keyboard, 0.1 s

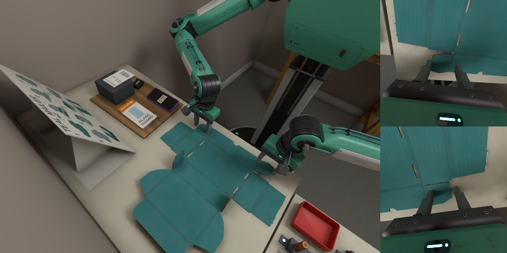R 87 612 509, 2 100 -2, -75 2 66, 48. L 301 581 321, -9 99 8, -75 -12 65, 54. Base. Camera 626, 5 77 64, 100 -6 0

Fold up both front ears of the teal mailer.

R> z2 L> a6 r8 w5 i1 j1 x4
